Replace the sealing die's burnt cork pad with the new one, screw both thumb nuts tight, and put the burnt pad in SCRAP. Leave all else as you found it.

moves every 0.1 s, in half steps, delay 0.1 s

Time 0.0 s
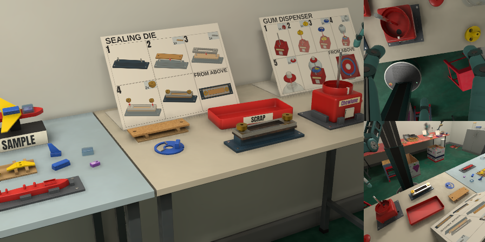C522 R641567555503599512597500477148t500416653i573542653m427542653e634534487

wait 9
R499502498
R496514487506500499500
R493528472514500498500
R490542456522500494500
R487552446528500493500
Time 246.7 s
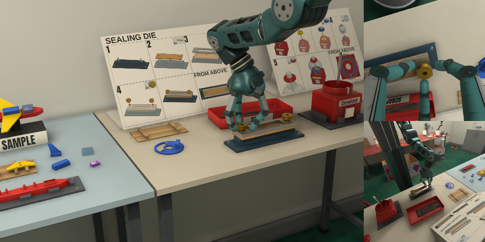C522 R536612525493600501403493524040t500472652i525515652m476514652e558530479

R499500498500390500500
R500500500500390500500
R500500500502390499500
R500502500502390499500
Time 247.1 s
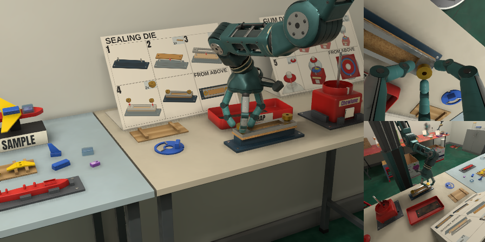C522 R536612525494600495416493446040t500472652i525515652m476514652e562537469

R499500498501390502500
R499500498501392502500
R500500500501396502500
R501500502500412500500
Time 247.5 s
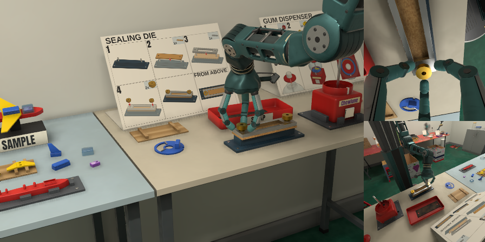C522 R535612525499600493481493402040t500472652i525515652m476514652e570542460

R501500502501436502500
R500500500501464502500
hold
hold
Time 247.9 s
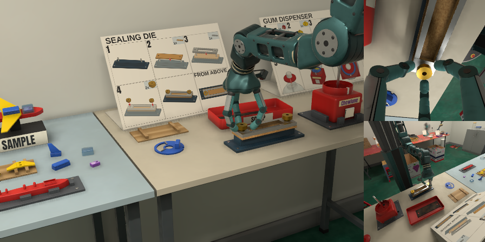C522 R535612526502600493521493402040t500472652i525515652m476514652e573543457

hold
Rt500505500i496498500m504498500
R501502497500502500500
Rt500505500i496498500m504498500
R500500500500502500500t500505500i496498500m504498500
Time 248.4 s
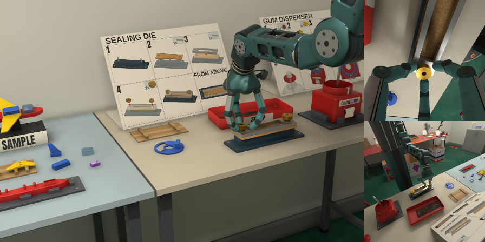C522 R536612525501600493520493402033t500476652i522513652m479512652e574543457

R500500500500504500500t500501500i496498500m504498500
R500500500499506498500t500499500i496498500m504498500
R502500499499512498500i496498500m499500500
R500500500500524500500t500501500i499500500m501499500
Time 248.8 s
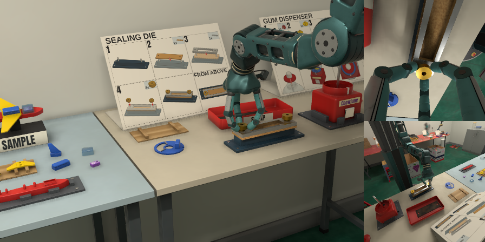C522 R536612525502600493517493402028t500476653i519511653m481511653e573543457

R500502500500558500500t500514495i486492493m516491492
R500500500500592500500t500524488i474485482m529483481
R500500500500606500500t500525486i472484480m530483479
R502500499500610500500t500527485i470483478m532482477
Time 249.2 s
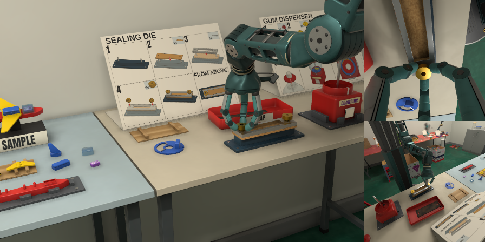C522 R536613525498600493468493406023t500479652i516509651m483510652e570542459

R502498499500610500500t500529484i468481475m534480473
R502498499499612498500t500530482i466481473m536479471
R502498499499612498500
R502498499499610498500
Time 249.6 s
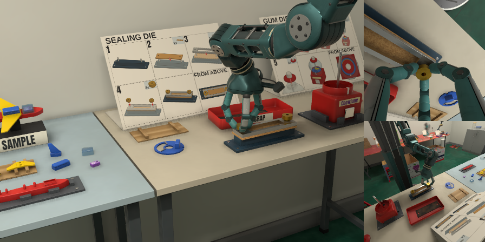C522 R535613525493600497409493459022t500479652i516509651m483510652e563538467

R502498499498610501500
R504498498498610501500
R504498498498608501500
R504498498498610501500
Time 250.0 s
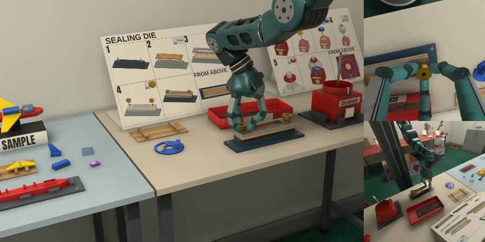C522 R535613525493600503408492538022t500480651i516509651m483510652e558530478

R503498496498612501500
R503498496498610501500
R503498496498610501500
R503498496500610500500
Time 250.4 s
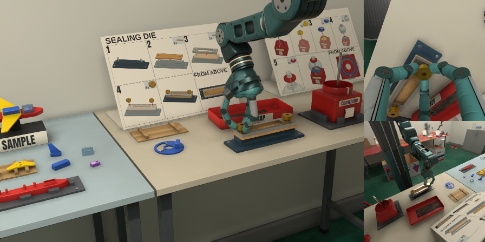C522 R535613526498600507464493593022t500480651i516509651m483510652e559526485

R501498497501610502500
R501498497501610502500
R501498497501612502500
R501498497501608502500
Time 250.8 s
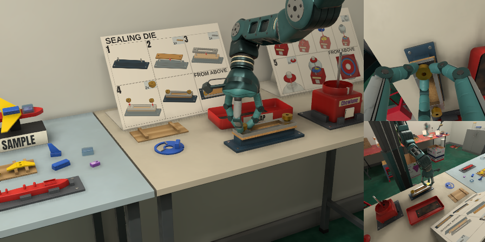C522 R535613526504600506543492590022t500480651i516509651m483510652e566531482

R500498496502590504500
R500498496502570504500
R500498496501558502500
R500498496503558501500
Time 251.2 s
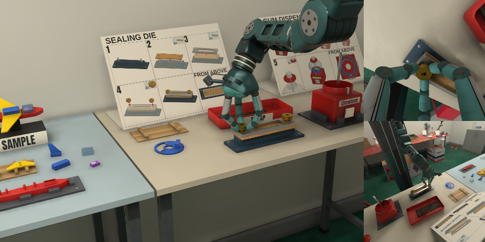C522 R536613526506600503587493549022t500480652i516509651m484509652e571537474

R498498496503558501500
R498498496503556501500
R498498496501542502500t500529483i466481473m536481471
R499498498501528502500i466481473m536481471
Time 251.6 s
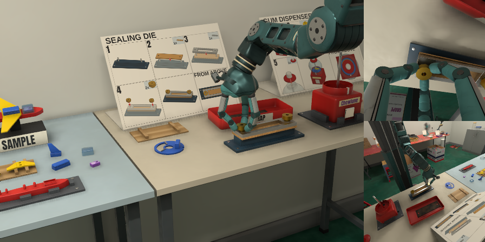C522 R536613525507600500599493512022t500480651i516509651m484509652e574540468

R499500498500492500500i466481474m536481471
Ri466481473m536481471
Ri466481473m536481471
Ri466481473m536481471
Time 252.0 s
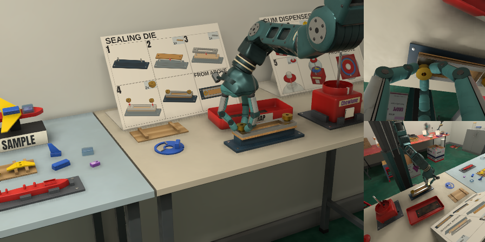C522 R536613526507600500599493514022t500480651i516509651m484509652e573540468

Ri466481473m536481471
R499500498500500500500i466481473m536481471
Ri466481473m536481471
Ri466481473m536481471
Ri466481473m536481471
Rt500521489i474486483m528486482
Rt500506497i492495496m509496496
R499498498503498501500t500499500i500500501m499500500
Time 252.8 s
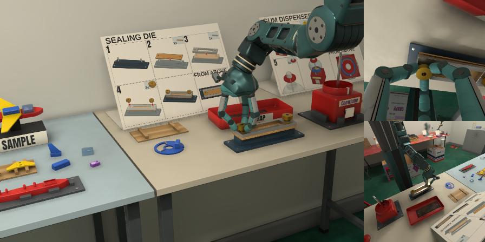C522 R536613526507600499599493514022t500479652i516509651m483510652e573540469

R499500498504500500500t500499500i501500500
R499494498t500499500i501500500m499501500
R499472498t500498499i501501499m499501499
R500448500504500503500t500494500i505503499m493504500
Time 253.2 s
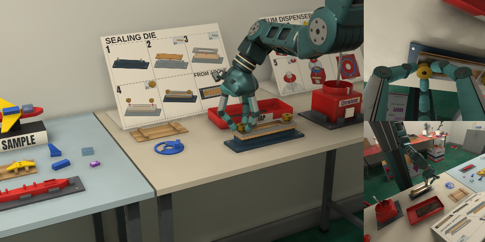C522 R536612525507600501599493513028t500477652i520511653m482511652e574540468

R504428494512500507500t500489500i510506499m490506500
R508422485520498515500t500492501i509505501
R512430479527498518500
R514442478528500522500
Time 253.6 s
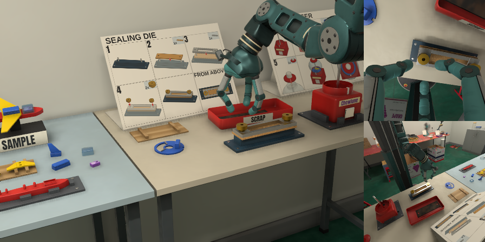C522 R536597523500599511599499514047t500467652i528516652m473516652e577543460

R514448478531500523500
R513450480531498523500
R511454481530498521500
R512458483527500518500m499500500
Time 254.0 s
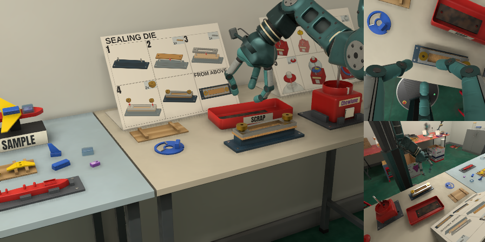C522 R539586519484593532598512516049t500467652i528516653m472516652e584547443

R508464485521500516500
R506474488517498512500
R504486494
hold
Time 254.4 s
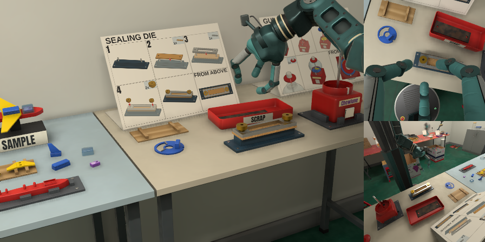C522 R540579516474585545596519518049t500467652i528516653m471517652e588547432

hold
R499502503
hold
hold
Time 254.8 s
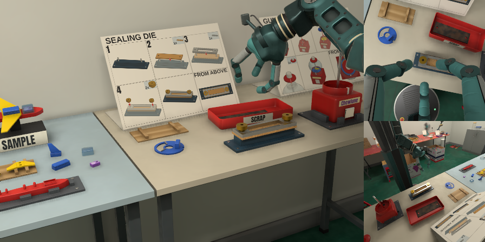C522 R540578517474585545596519519049t500467652i528516653m471517652e588547431

hold
hold
hold
hold
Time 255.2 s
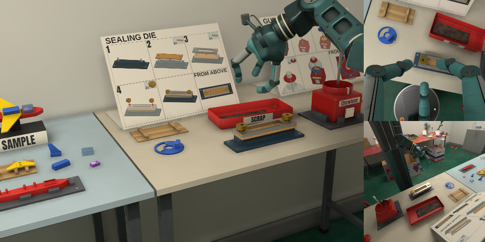C522 R540578517474585545596519519049t500467652i528516653m471517652e588547431

hold
hold
hold
hold
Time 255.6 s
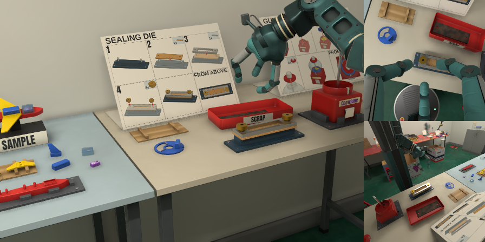C522 R540578517474585545596519519049t500467652i528516653m471517652e588547431

done
